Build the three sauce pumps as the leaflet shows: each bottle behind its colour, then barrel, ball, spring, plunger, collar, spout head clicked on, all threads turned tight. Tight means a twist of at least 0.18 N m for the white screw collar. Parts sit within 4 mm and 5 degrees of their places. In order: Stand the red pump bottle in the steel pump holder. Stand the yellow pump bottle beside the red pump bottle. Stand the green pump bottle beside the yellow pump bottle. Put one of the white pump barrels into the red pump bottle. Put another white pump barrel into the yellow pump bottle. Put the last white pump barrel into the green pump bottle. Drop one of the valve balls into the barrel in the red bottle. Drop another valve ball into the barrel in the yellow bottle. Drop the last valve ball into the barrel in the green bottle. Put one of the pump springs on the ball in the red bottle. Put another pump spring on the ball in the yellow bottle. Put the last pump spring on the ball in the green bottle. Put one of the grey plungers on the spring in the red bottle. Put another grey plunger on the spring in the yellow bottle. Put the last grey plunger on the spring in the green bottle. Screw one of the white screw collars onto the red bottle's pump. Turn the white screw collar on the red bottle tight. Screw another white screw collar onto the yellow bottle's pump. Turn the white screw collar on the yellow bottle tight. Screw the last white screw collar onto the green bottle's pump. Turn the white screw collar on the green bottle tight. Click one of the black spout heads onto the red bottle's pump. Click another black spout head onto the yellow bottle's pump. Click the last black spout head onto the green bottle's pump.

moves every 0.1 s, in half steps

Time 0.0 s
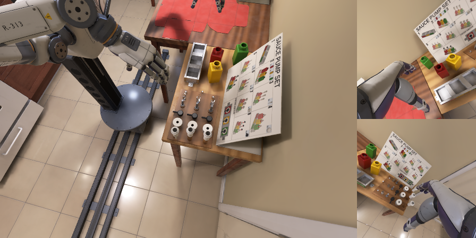C567 R474609336500600500597500477096t515488623i521606624m504606625r487607622l472604602e372561310 L526629435500600500403500523096t515512623i521394624m504394625r487393622l472396602e484617514

hold
B500496500
B500486500
B500473500
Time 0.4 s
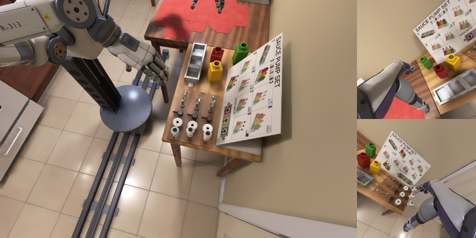C567 R473608334500600499597500477096t515488623i521606624m504606625r487607622l472604602e372561308 L525630433500600500403500523096t515512623i521394624m504394625r487393622l472396602e483617512

B500459500
B500449499
B500441499
B500438500
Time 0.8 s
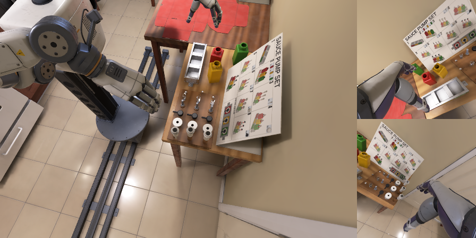C567 R467609310500600500597500477096t515488623i521606624m504606625r487607622l472604602e367561288 L520629410500600500403500523096t515512623i521394624m504394625r487393622l472396602e478617492

B500438500
B500440500
B500447500
B500456500
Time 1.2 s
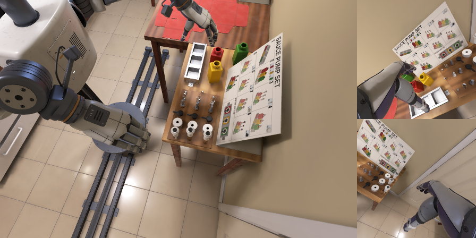C567 R461609286500600500597500477096t515488623i521606624m504606625r487607622l472604602e361561263 L514629385500600500403500523096t515512623i521394624m504394625r487393622l472396602e473617467

B500467499
B500480500
hold
hold
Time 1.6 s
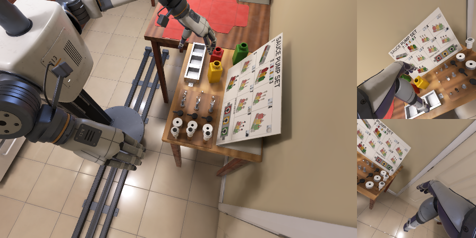C567 R460609278500600500597500477096t515488623i521606624m504606625r487607622l472604602e359561253 L512629378500600501403500523096t515512623i521394624m504394625r487393622l472396602e470617458

B500500500
hold
Li501500500r500513502l500503502
Li502500500m501500500r500546492l502524507
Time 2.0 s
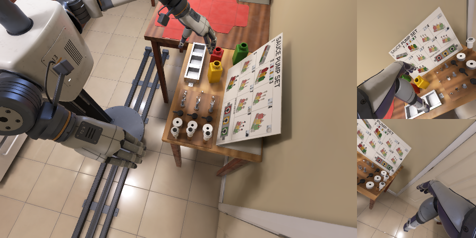C567 R460609279500600500597500477096t515488623i521606624m504606625r487607622l472604602e359561254 L512629378500600500403500523096t515512623i522394624m504394625r487400623l472397603e470617458

Lm502500500r502562468l506556494
Li502500500r503551450l507562465
Lr502523453l505539452
Lr501505474l501511465
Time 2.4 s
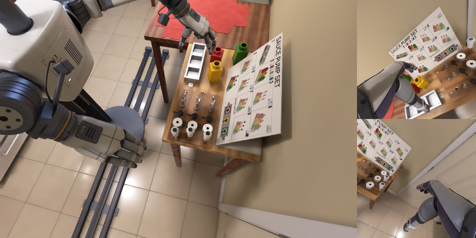C567 R460609280500600500597500477096t515488623i521606624m504606625r487607622l472604602e359561253 L513630379500600500403500523096t515512623i524395624m506394625r490460577l479462575e470617458

Ll500498486
Lt500498501i500503501m500502500r500500497l500500495
R494500491 L506506509t500488501i500515501m500512500l501500497
R485500476 L517514518500502500500
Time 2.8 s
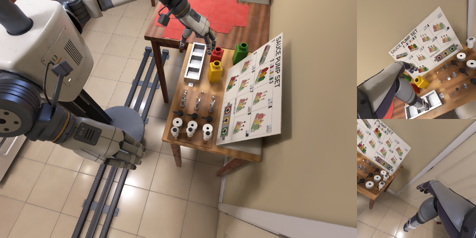C567 R459609278500600500597500477096t515488623i521606624m504606625r487607622l472604602e358561253 L513630380500600500403500523088t515506624i524404626m506400625r490460566l479461560e470617458

R469500449 L535530537500504500500t500486501i500511500m500512500
R452498424 L552544553500506500500t500497500i500498500m500501500
R443500408 L562554566500506500500t500485501i500505501m500508500r500499498l500500498
R441500407 L566556571500506500500t500496500i500504500m500505500r500499500l500500499
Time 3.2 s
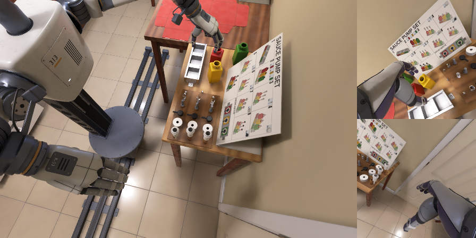C567 R451609265501600500597500477096t515488623i521606624m504606625r487607622l472604602e349573245 L522638388500600500404500527074t515497625i524408626m506407625r490460566l479461560e467622465

R450500422 L569558573498506499500i500502500l501500500
R464500446 L569558573498506499500t500502499i500501499m500502500r500500501l500500501
R482500472 L566560571499506497500t500490500i500503500m500506500r500500499l501500500
R493500488 L564562570501506498500t500501500i500499500m500501500r500501500l500501500e484516521
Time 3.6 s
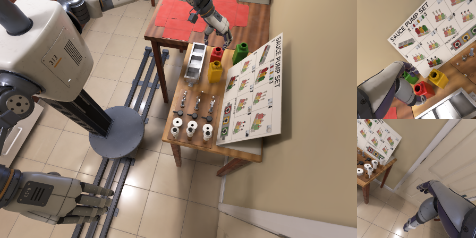C567 R443609253501600500597500477096t515488623i521606624m504606625r487607622l472604602e342586240 L538651405500600500405500532059t515489625i524414626m506415625r490459566l479461559e462628471

L547556549500506500500t500502500i500501500l500500501
L523546527500504500500i500499500l500500501
L506528506
L500510500
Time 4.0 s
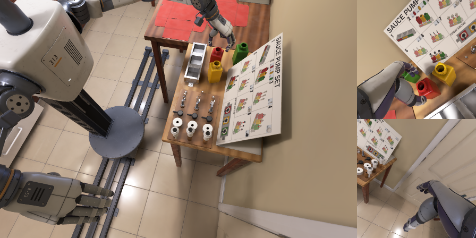C567 R443609253500600500597500477096t515488623i521606624m504606625r487607622l472604602e342586240 L542659410500600500406500534065t515493625i524413626m506413625r490460566l479461560e461630473

R500500500
L500500500
hold
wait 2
L498514499
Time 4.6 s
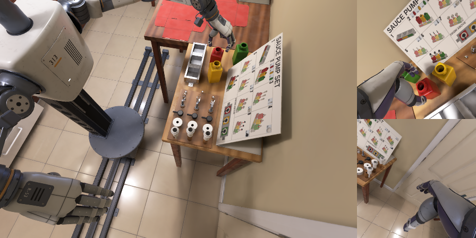C567 R443609253500600500597500477096t515488623i521606624m504606625r487607622l472604602e342586240 L542659410500600500406500534065t515493625i524413626m506413625r490460566l479461560e461630473

L498528499
L500548500
L500556500
L499554502
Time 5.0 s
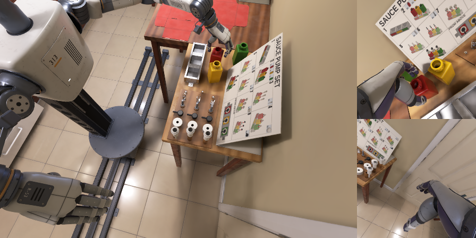C567 R443609253500600500597500477096t515488623i521606624m504606625r487607622l472604602e342586240 L542669410500600500406500534065t515493625i524413626m506413625r490460566l479461560e460634474

L500540500
L500522500
hold
Lr500499500
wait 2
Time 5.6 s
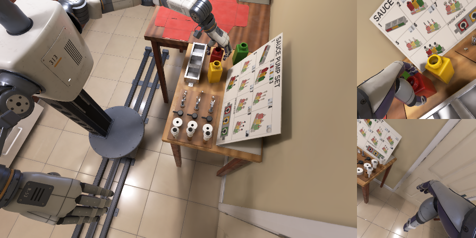C567 R443609253500600500597500477096t515488623i521606624m504606625r487607622l472604602e342586240 L542673410500600500406500534065t515493625i524413626m506413625r490460566l479461560e459636474

L500500500t500495500i500503500m500505500
hold
L500502500i500503500m500505500
Lt500496500i500503500m500505500
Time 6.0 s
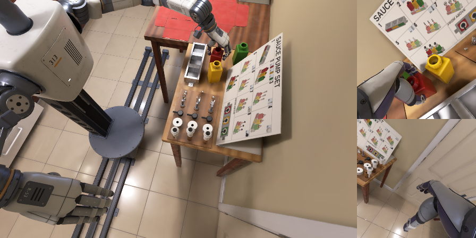C567 R443609253500600500597500477096t515488623i521606624m504606625r487607622l472604602e342586240 L542673410500600500406500534058t515489625i524415626m506418625r490459566l479461560e459636474

Lt500496500i500504500m500505500
Lt500496500m501505500
Lt500501500i500504500m501500500
Li500505500
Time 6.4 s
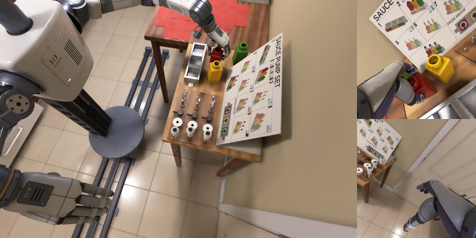C567 R443609253500600500597500477096t515488623i521606624m504606625r487607622l472604602e342586240 L542673410500600500406500534052t515487625i524419626m507421626r490459566l479461560e459636474

Li500505500
L500496500i500502500
L500484500t500491499i500503499m499504499r500500499l500500499
L498466503501498498500t501482498i499506499m499508498r500500497l500500497
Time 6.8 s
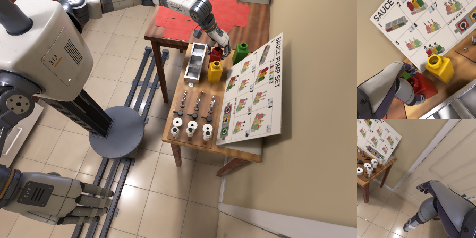C567 R443609253500600500597500477096t515488623i521606624m504606625r487607622l472604602e342586240 L542673410500600500406500534053t515489625i524422626m507420626r490459566l479461560e459636474

L485442516501494498500t501476496i499510498m499511497l501500497
L468430532500492500500r500500497
L446440553500492500500t501478496i499512498m500512497r500500497l501499497e459470557
L433462571500490500500e439474572
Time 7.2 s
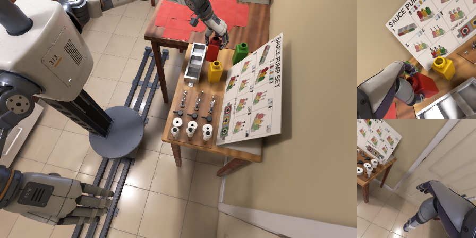C567 R443609253500600500597500477096t515488623i521606624m504606625r487607622l472604602e342586240 L536660416501600500404501530049t515486624i524422625m506422625r490460562l479461557e455631480

L427484579499490502500i499512498r500500497e428478575
L429496573499492502500m500511498r500500497l500500498
L449508553499494502500
L472514529r500499497l500500498
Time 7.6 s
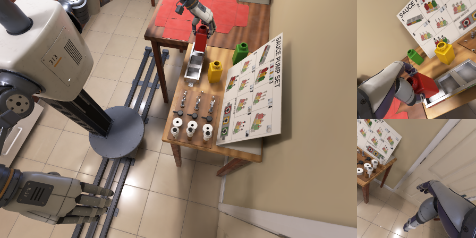C567 R443609253500600500597500477096t515488623i521606624m504606625r487607622l472604602e342586240 L523658430501600500403501523049t515486624i524423625m506422625r490460559l479460554e441627494

L488512511502498501500
Ll500499498
hold
L500500500499500502500r499499499
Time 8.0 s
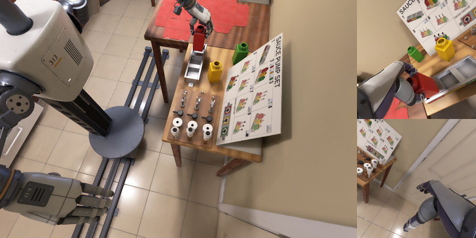C567 R443609253500600500597500477096t515488623i521606624m504606625r487607622l472604602e342586240 L522660431501600500403501523049t515486624i524423625m506422625r490459557l478459552e439627495

hold
hold
hold
L502504501504498498500
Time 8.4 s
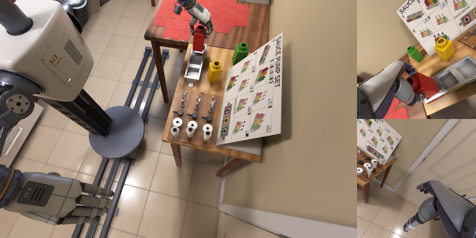C567 R443609253500600500597500477096t515488623i521606624m504606625r487607622l472604602e342586240 L522660432500600500403500522049t515486624i524423625m506422625r490458557l478459551e439627495

L503508502508498495500
L503508499
L503506499504500498500
L500514500
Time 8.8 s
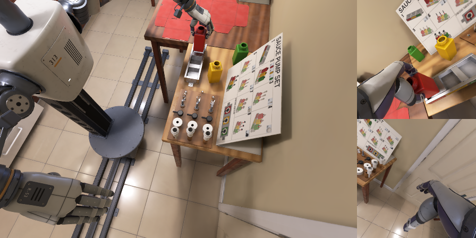C567 R443609253500600500597500477096t515488623i521606624m504606625r487607622l472604602e342586240 L522661432502600504402501522049t515486624i524423625m506422625r490458557l478459551e440627494

L500526500
L499540502
L499546502
L498546499t504477496r500499499l500499499
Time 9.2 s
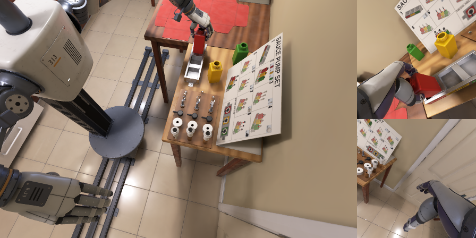C567 R442608253500600500597500477096t515488623i521606624m504606625r487607622l472604602e343586240 L523666433505600504402504521048t514486624i524423625m507423625r490458557l478459551e439629495

L496548495t503477496
L495548492
hold
L496546488
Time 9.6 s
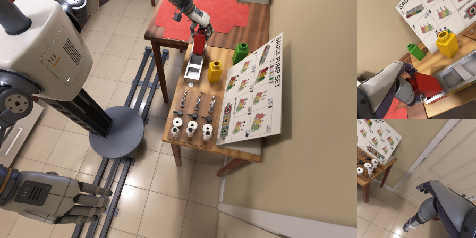C567 R442608253500600500597500477096t515488623i521606624m504606625r487607622l472604602e343586240 L523666434505600503402505521049t515487624i524424625m507423625r490456556l478458550e438629495

hold
L494546487
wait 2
L495536490501502506500
L497524493501500503500
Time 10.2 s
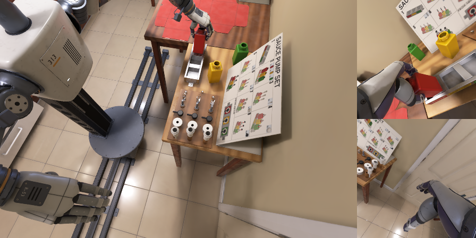C567 R442608253500600500597500477096t515488623i521606624m504606625r487607622l472604602e342586240 L523666434505600503402505521049t515487624i524424625m507423625r490456556l478458550e438629495

L499508497
L500492500503500499500
L501484498509500497500
L499478494519500493500
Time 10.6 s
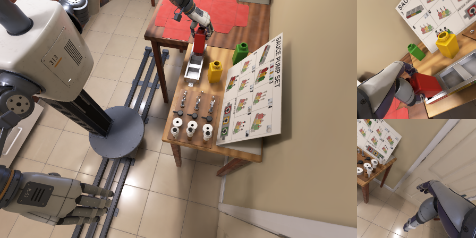C567 R443609253500600500597500477096t515488623i521606624m504606625r487607622l472604602e342586240 L523665433506600506402504521049t515487624i524423625m507423625r490457556l478458550e439628495

L496482488526500493500
L497490486530498493500
L499494487529498492500
L498494489525498495500
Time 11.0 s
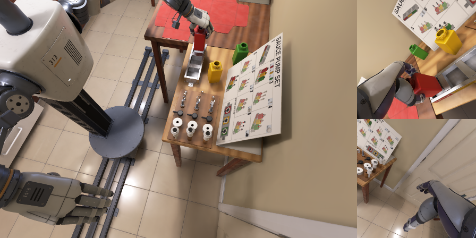C567 R443609253500600500597500477096t515488623i521606624m504606625r487607622l472604602e342586240 L523662432511596525402505521049t515487624i524423625m507423625r490457556l478458550e444629491

L499496494514500497500
hold
hold
hold
hold
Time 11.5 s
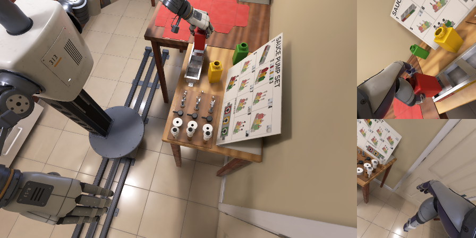C567 R443609253500600500597500477096t515488623i521606624m504606625r487607622l472604602e342586240 L523661432512594531402505521049t515487624i524423625m507423625r490457556l478458550e446629490

hold
hold
L498504499501500503500t501477496
L497508498501502503500
L497508498
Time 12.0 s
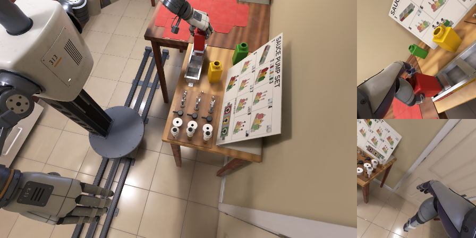C567 R443609253500600500597500477096t515488623i521606624m504606625r487607622l472604602e342586240 L522662431511595531403504522049t515487624i524423625m507423625r490457556l478458550e446630490

L498506499
L500512500
L500526500e495502504
L500540500e495504504
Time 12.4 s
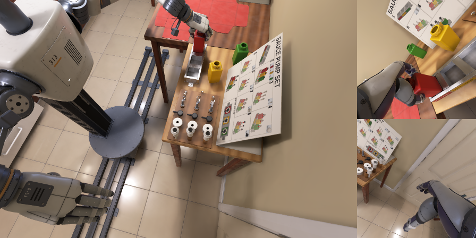C567 R443609253500600500597500477096t515488623i521606624m504606625r487607622l472604602e342586240 L522666431511595531403504522049t515487624i524423625m507423625r490457556l478458550e445630490

L500546500
L499538502
L500524500
L500510500
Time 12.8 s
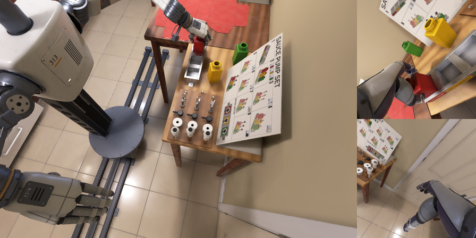C567 R443609253500600500597500477096t515488623i521606624m504606625r487607622l472604602e342586240 L522672431511595531403504522049t515487624i524423625m507423625r490457556l478458550e445632490

hold
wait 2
Lt500482498i499508499m500508498
Lt500494500i500503500m500503500
Lt500501500i500499500m500499500
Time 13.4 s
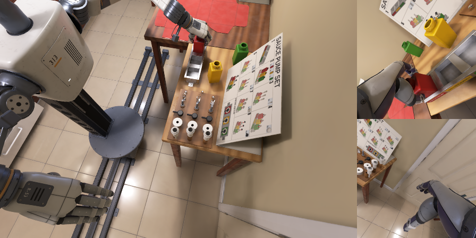C567 R443609253500600500597500477096t515488623i521606624m504606625r487607622l472604602e342586240 L522672431511595531403504522050t514488624i524423625m507422625r490457556l478458550e445632490

L500498500t500503500i500497500m500497500
L500486500t500505500i500495500m500495500
L500468500t501507500i500490500m500490500r500502504l500502504
L501446498496496500500t501504500i500493500m500493500r500501504l500501503
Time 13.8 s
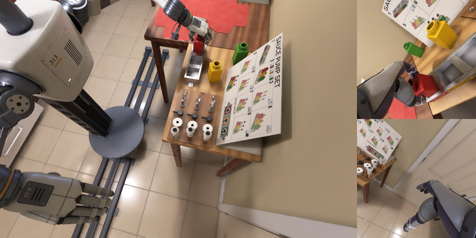C567 R443609253500600500597500477096t515488623i521606624m504606625r487607622l472604602e342586240 L522668431511595530403504522063t515493624i524415625m507415626r490458558l478459552e445631490

L504434493492492502500r500502507l501502506
L515448469487488501500t500499500r500500504l501501502
L526472441484486502500r500500504l501502503
L538488415482484502500r500500502l501501503
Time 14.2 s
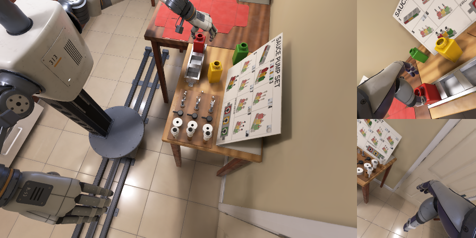C567 R443609253500600500597500477096t515488623i521606624m504606625r487607622l472604602e342586240 L525659423507597522401505513065t515493624i524413625m507413625r490459563l479461556e451630485

L545492405482482502500r500500502e567508422
L545492398482480502500r500500502e567502415
L544492400482480502500r500500501l500500501
L541492403482480502500r500501501
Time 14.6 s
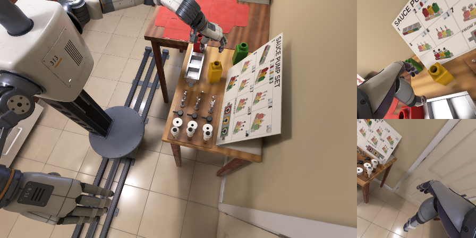C567 R443609253500600500597500477096t515488623i521606624m504606625r487607622l472604602e342586240 L534658402503600509400503499065t515493624i524413625m507413625r490459565l479462559e464631468

L540494409482482502500l500499501
L531502434486486503500
L518512461489490502500
L507510485494494501500
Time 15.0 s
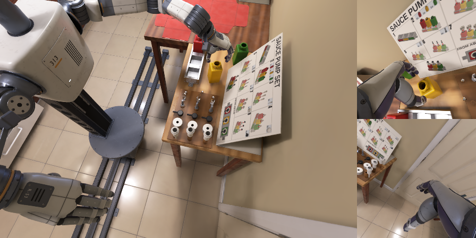C567 R443609253500600500597500477096t515488623i521606624m504606625r487607622l472604602e342586240 L539659390500600501401500489065t515493624i524413625m507413625r490460566l479461560e470633455

hold
hold
hold
hold
hold
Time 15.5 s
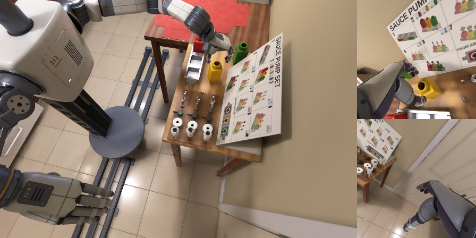C567 R443609253500600500597500477096t515488623i521606624m504606625r487607622l472604602e342586240 L539659390500600500401500489065t515493624i524413625m507413625r490460566l479461560e470633454

hold
L499514502
L499530502
L500548500
L500556500
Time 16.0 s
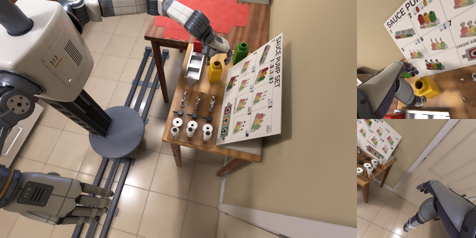C567 R443609253500600500597500477096t515488623i521606624m504606625r487607622l472604602e342586240 L539664390500600500401500489065t515493624i524413625m507413625r490460566l479461560e470635455

L500552500
L499538502
L500520500
L500508500
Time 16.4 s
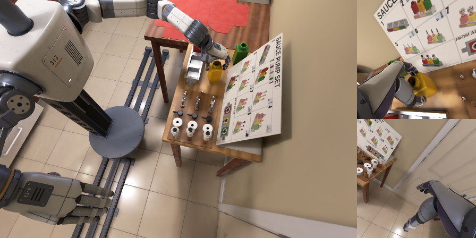C567 R443609253500600500597500477096t515488623i521606624m504606625r487607622l472604602e342586240 L539672390500600500401500489065t515493624i524413625m507413625r490460566l479461560e468639455

hold
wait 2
Lt500495500i500505500m499505500
L500502500
Lt500495500i500505500m500505500
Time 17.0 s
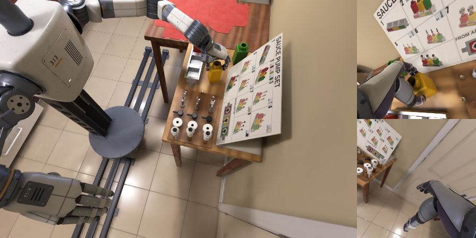C567 R443609253500600500597500477096t515488623i521606624m504606625r487607622l472604602e342586240 L539672390500600500401500489059t515490624i524417625m506416625r490460566l479461560e468639455

Lt500495500i500505500m500505500
Lt500496500i500505500m500505500
Lt500496500i500505500m500505500
Lt500499500i500501500m500501500
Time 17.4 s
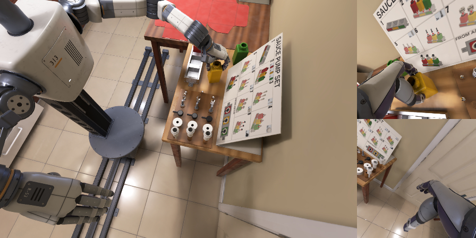C567 R443609253500600500597500477096t515488623i521606624m504606625r487607622l472604602e342586240 L539673390500600500401500489051t515488624i524421625m506421626r490460566l479461560e468640455

Lt500491499i500503500m500503499r500500499l500500499
Lt501482498i499507499m500507498r500500497l500500497
L500498500t502477496i499510498m500510497l501500497
L500482500498504499500r500500497
L498464503498508499500t502478496i499512498m500512497r500500497l501499498e501478510
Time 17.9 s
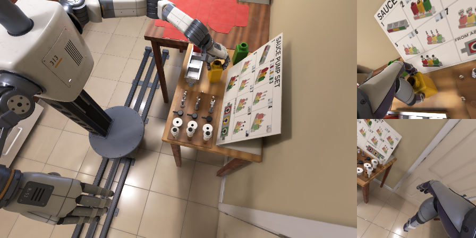C567 R443609253500600500597500477096t515488623i521606624m504606625r487607622l472604602e342586240 L539671390500600500400500491049t515485624i524421625m506421625r490460563l479461557e468639456

L483440520500514500500l501500498
L463430538500520500500t501478496i499512499r500500497l500500498
L442442560500526500500r500500497l500500498
L429464576500528500500
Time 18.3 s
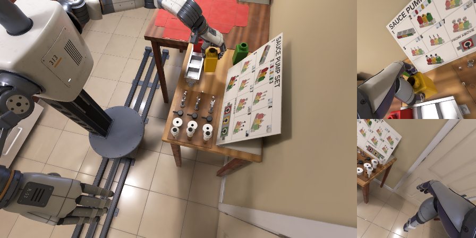C567 R443609253500600500597500477096t515488623i521606624m504606625r487607622l472604602e342586240 L533660396501600500400501503049t515485624i524422625m507422625r490460560l479460554e465634466

L423486581500528500500r500499497l500499498
L428496575499524502500
L447508556499520502500
L469514533499514502500r500499499l500499499
